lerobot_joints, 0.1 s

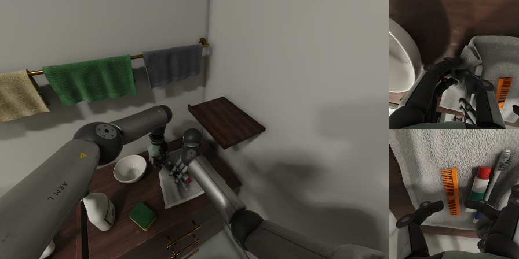R joints 28 -6 -28 78 40 -100 -135, 607 -54 31, 13 4 -99, -56 83 -4, 36, tips 0 -28 129, 23 103 129, 0 26 131, -23 101 131. L joints 85 -7 -130 33 -71 29 -114, 641 100 38, -10 10 -99, 35 -93 -13, 2, tips 0 10 144, 23 6 143, 0 -10 148, -23 2 144. Torso joints 773. Base. Head -8 42. Camera 139 -12 706, 73 -10 -67, -14 -99 0
{"right_j1.pos": 27.7, "right_j2.pos": -6.2, "right_j3.pos": -27.8, "right_j4.pos": 78.3, "right_j5.pos": 39.7, "right_j6.pos": -99.7, "right_j7.pos": -135.1, "right_grip.pos": 29, "right_thumb_x.pos": 0.0, "right_thumb_y.pos": -28.2, "right_thumb_z.pos": 129.1, "right_index_x.pos": 23.0, "right_index_y.pos": 102.6, "right_index_z.pos": 128.9, "right_middle_x.pos": 0.0, "right_middle_y.pos": 25.8, "right_middle_z.pos": 130.5, "right_ring_x.pos": -23.0, "right_ring_y.pos": 101.0, "right_ring_z.pos": 130.7, "left_j1.pos": 85.3, "left_j2.pos": -7.0, "left_j3.pos": -129.9, "left_j4.pos": 33.3, "left_j5.pos": -71.0, "left_j6.pos": 28.9, "left_j7.pos": -113.9, "left_grip.pos": 2, "left_thumb_x.pos": 0.0, "left_thumb_y.pos": 10.3, "left_thumb_z.pos": 143.9, "left_index_x.pos": 23.0, "left_index_y.pos": 6.2, "left_index_z.pos": 143.4, "left_middle_x.pos": 0.0, "left_middle_y.pos": -9.6, "left_middle_z.pos": 147.5, "left_ring_x.pos": -23.0, "left_ring_y.pos": 2.1, "left_ring_z.pos": 143.5, "t1.pos": 772.9, "forward.pos": 0.0, "left.pos": 0.0, "turn_left.pos": 0.0, "pan.pos": -8.0, "tilt.pos": 41.9}

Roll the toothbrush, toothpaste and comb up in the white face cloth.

{"right_j1.pos": 28.7, "right_j2.pos": -3.7, "right_j3.pos": -34.1, "right_j4.pos": 81.1, "right_j5.pos": 41.6, "right_j6.pos": -103.1, "right_j7.pos": -130.0, "right_grip.pos": 29, "right_thumb_x.pos": 0.0, "right_thumb_y.pos": -28.1, "right_thumb_z.pos": 129.1, "right_index_x.pos": 23.0, "right_index_y.pos": 102.6, "right_index_z.pos": 128.1, "right_middle_x.pos": 0.0, "right_middle_y.pos": 26.1, "right_middle_z.pos": 130.6, "right_ring_x.pos": -23.0, "right_ring_y.pos": 103.2, "right_ring_z.pos": 128.5, "left_j1.pos": 85.3, "left_j2.pos": -7.0, "left_j3.pos": -129.9, "left_j4.pos": 33.3, "left_j5.pos": -71.0, "left_j6.pos": 28.9, "left_j7.pos": -113.9, "left_grip.pos": 0, "left_thumb_x.pos": 0.0, "left_thumb_y.pos": -1.5, "left_thumb_z.pos": 138.1, "left_index_x.pos": 23.0, "left_index_y.pos": 7.6, "left_index_z.pos": 142.7, "left_middle_x.pos": 0.0, "left_middle_y.pos": 1.2, "left_middle_z.pos": 142.8, "left_ring_x.pos": -23.0, "left_ring_y.pos": 3.4, "left_ring_z.pos": 142.9, "t1.pos": 772.9, "forward.pos": 0.0, "left.pos": 0.0, "turn_left.pos": 0.0, "pan.pos": -8.0, "tilt.pos": 41.9}
